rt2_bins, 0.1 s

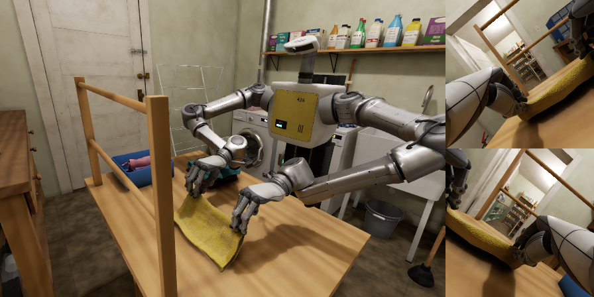R 684 30 878, 57 4 -82, 82 5 57, 2, tips 17 42 134, 25 60 135, 7 61 135, -11 58 130. L 687 219 876, 57 -5 -82, -82 6 -57, 0, tips 17 -39 135, 25 -55 136, 7 -56 136, -11 -51 130. Base. Camera 1026 521 1252, -63 -69 -34, -75 66 4

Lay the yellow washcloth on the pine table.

0 121 128 123 128 128 128 255 128 128 128 128 128 128 128 128 128 128 128 128 121 128 123 128 127 128 255 128 128 128 128 128 128 128 128 128 128 128 128 128 128 128
